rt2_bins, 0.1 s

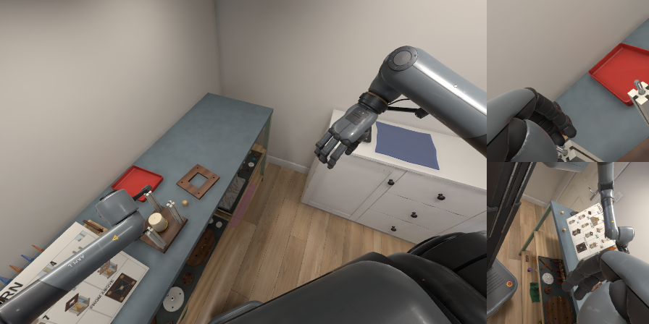R 370 -401 405, -1 0 -100, -17 99 0, 64, tips 17 6 124, 27 87 125, 6 87 125, -16 87 121. L 547 253 161, 0 3 -100, -74 -68 -2, 36, tips 16 -20 123, 26 -73 125, 6 -73 125, -15 -73 121. Base. Camera 123 -27 803, 61 -23 -76, -35 -94 0

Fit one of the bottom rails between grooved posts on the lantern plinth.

0 128 128 128 128 128 128 85 128 128 128 128 128 128 128 128 128 128 128 128 128 128 138 128 128 128 159 128 128 128 128 128 128 128 128 128 128 128 128 128 128 128
